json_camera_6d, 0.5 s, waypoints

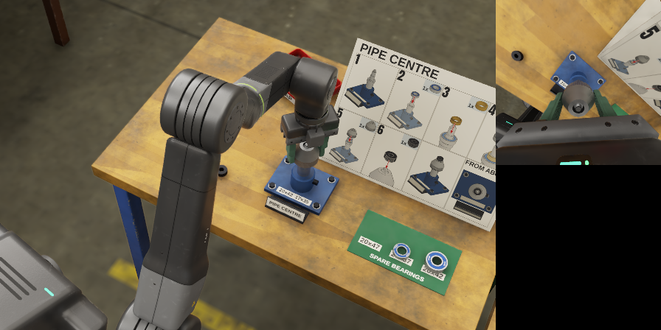R 125 -25 1436, -1 59 81, 96 -22 17, 57. Base. Camera 1266, 1 -59 -81
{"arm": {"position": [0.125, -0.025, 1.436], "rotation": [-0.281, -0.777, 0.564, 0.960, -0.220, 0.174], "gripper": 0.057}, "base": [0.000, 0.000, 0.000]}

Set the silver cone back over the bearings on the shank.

{"arm": {"position": [0.125, -0.021, 1.442], "rotation": [-0.281, -0.775, 0.566, 0.960, -0.219, 0.176], "gripper": 0.047}, "base": [0.000, 0.000, 0.000]}
